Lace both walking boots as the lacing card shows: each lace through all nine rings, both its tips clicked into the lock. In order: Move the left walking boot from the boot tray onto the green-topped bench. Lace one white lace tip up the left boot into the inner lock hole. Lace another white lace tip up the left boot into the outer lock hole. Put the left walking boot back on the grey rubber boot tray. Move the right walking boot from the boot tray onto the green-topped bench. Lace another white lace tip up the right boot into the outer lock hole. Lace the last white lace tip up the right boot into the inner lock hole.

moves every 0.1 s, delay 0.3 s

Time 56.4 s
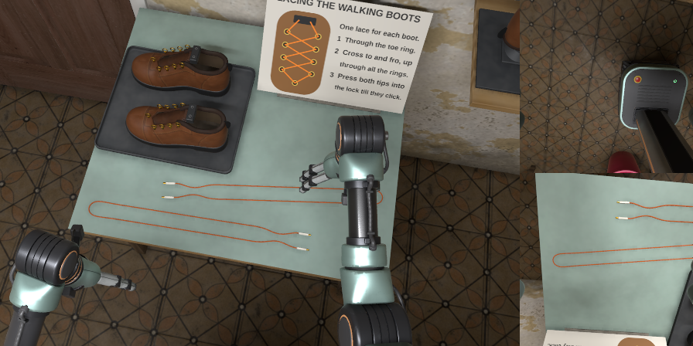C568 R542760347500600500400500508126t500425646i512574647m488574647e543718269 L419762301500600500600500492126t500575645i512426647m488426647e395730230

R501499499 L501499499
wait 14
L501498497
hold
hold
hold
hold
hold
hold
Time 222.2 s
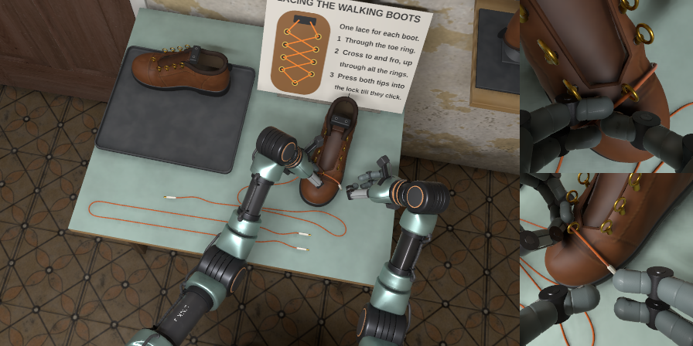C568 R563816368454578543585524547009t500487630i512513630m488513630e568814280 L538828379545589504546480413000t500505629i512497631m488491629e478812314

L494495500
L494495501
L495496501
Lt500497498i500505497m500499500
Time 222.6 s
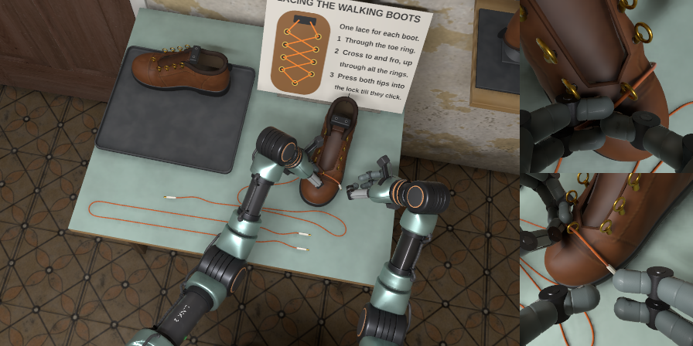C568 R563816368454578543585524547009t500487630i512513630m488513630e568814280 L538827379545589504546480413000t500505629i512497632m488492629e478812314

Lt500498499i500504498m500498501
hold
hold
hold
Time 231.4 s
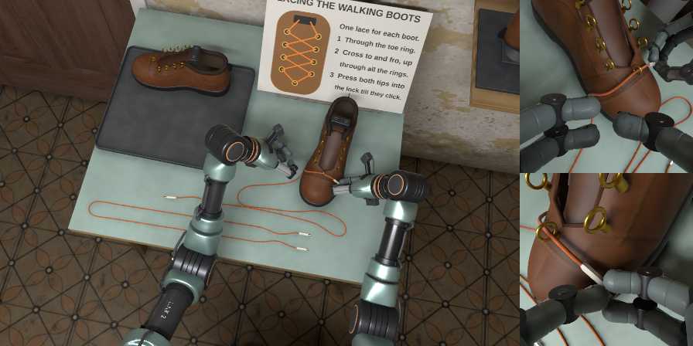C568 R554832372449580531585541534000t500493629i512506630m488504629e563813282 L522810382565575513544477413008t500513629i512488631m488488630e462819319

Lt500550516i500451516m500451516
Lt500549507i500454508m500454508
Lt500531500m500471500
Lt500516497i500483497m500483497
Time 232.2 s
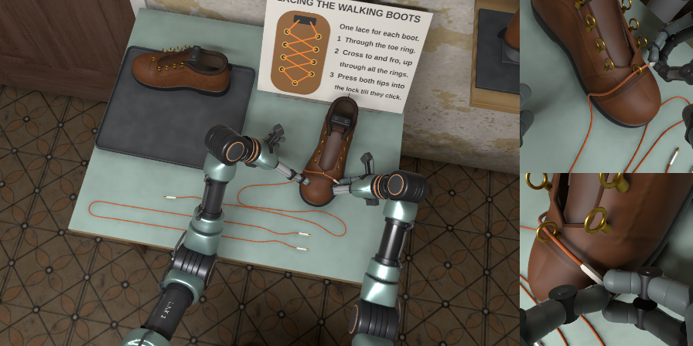C568 R554832372449580531585541534000t500493629i512506630m488504629e563813282 L522811382565575513544477413124t500572647i512431648m488431648e462819319

R502496497 L502498499507506500500t500489500i500511500m500511500
R504495497 L503497499509508500500t500490500i500511500m500511500
R504494496 L503496499510509500500t500493500i500511500m500511500
R503493496 L503496499511510499500t500494500i500511500m500511500
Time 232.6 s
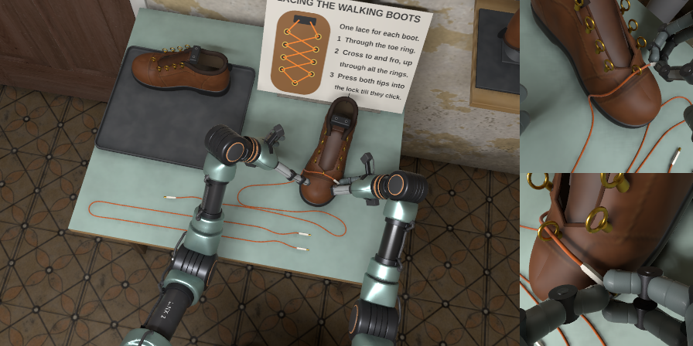C568 R554831371449580531585541534000t500493629i512506630m488504629e563813282 L522810382566574514541481411114t500566646i512435647m488436647e462819318

R502492497 L503496499511510499500t500495500i500511500m500511500
R502491497 L502496499511510499500t500494500i500511500m500511500
R501490497 L503496499511510499500t500493500i500511500m500511500
R501492497 L503497499511510500500t500492500i500511500m500511500
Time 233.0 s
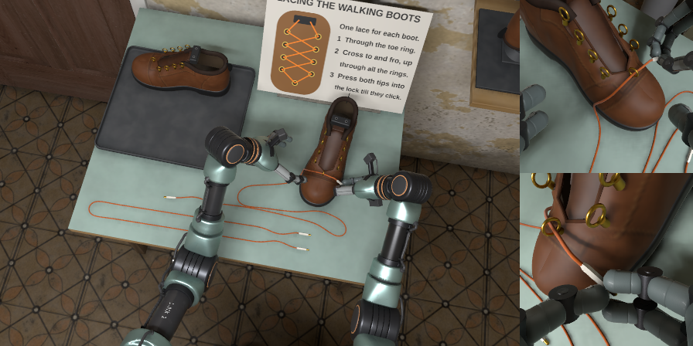C568 R556830370449580531585541534000t500493629i512506630m488504629e564813282 L524809382568572516530492405094t500558646i512447647m488447647e462820318

R501494498 L503496499511510500500t500491500i500511500m500512500
L503496499511510499500t500491500i500512500m500512500
L503496499511510499500t500491499i500511499m500511499
L503496499511510499500t500491499i500506499m500506499
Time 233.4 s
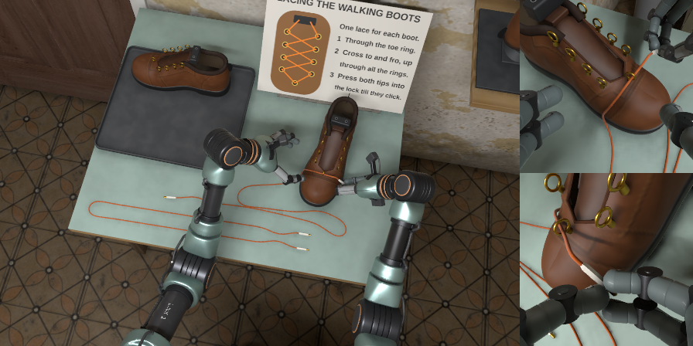C568 R556826369449580531585541534000t500493629i512506630m488504629e565812282 L525808382572568516514509401071t500549646i512461647m488461647e461821317

L503496499512510499500t500489500i500504500m500504500
R499498499 L502496499512510500500t500488500
R497495500500502498500 L502496499511510500500t500498500i500503500m500502500
R495490501500505495500 L503496499511510499500t500496499i500506499m500505499
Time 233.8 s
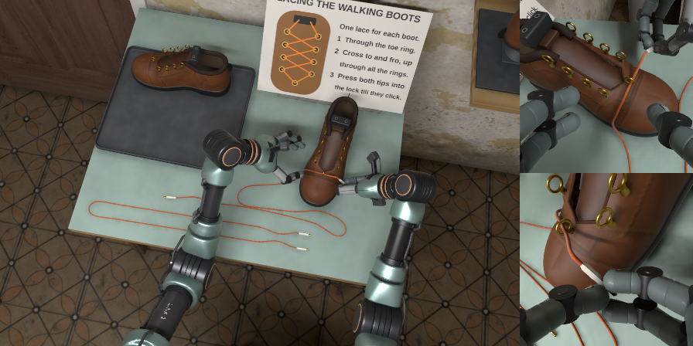C568 R557826369449580531585541534000t500493629i512506630m488504629e565811282 L526806382576563516500525403049t500538645i512472646m488473646e460822317

R493484503501509491500 L503497499511510499500t500498500i500501500m500501500
R491481503501512488500 L502497499511510499500t500494499i500502500m500502500
R491483502500512488500 L502496499511510500500t500498500i500498500m500498500
R494488501500510491500 L503496499511510500500t500499500i500498500m500498500
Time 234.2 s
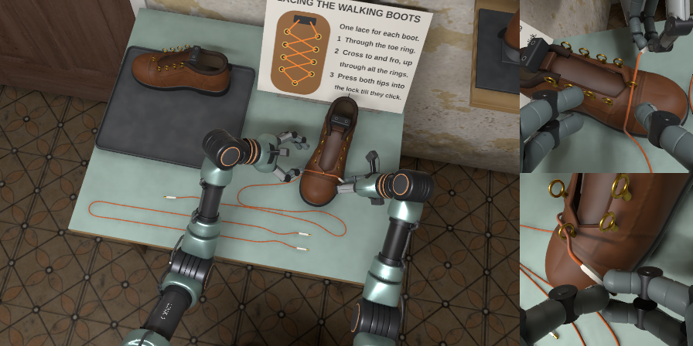C568 R556824370452582532587538531000t500493629i512506630m488504629e563811283 L528805382578560515488538408039t500531645i512475646m488475646e460822317

R498493501500505495500 L504496499511509499500
L505496499511509499500
R500499499 L507499498510509500500
L510501498508507500500
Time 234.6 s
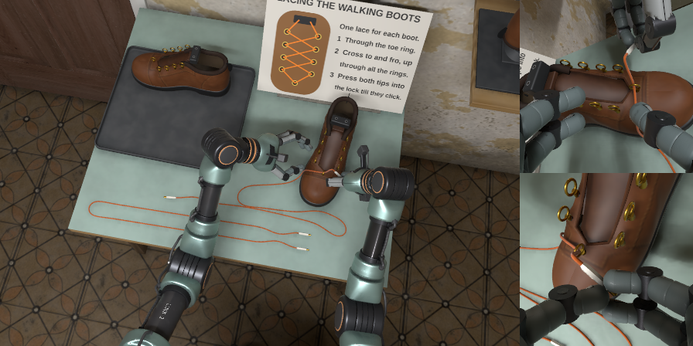C568 R553818372472588538596524515000t500493629i512506630m488504629e553810285 L529804382581557513475554420036t500527645i512475646m488475646e459822318

L516506496505504500500
L520510495502502500500
L522512494
L520511495
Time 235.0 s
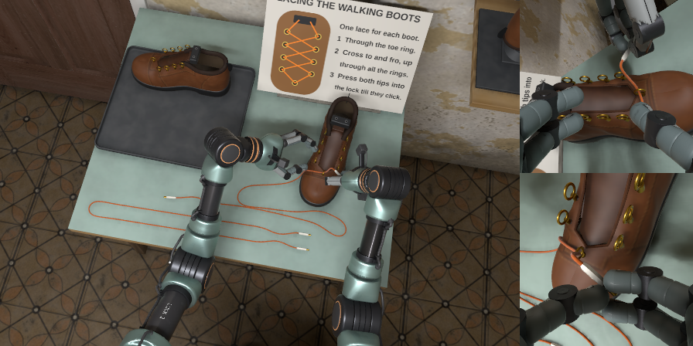C568 R553818372473588538596523515000t500493629i512506630m488504629e553809285 L532804382583554511467564431036t500527645i512474646m488474646e462822317

L517509496
L514508496
L513507497
L511506497
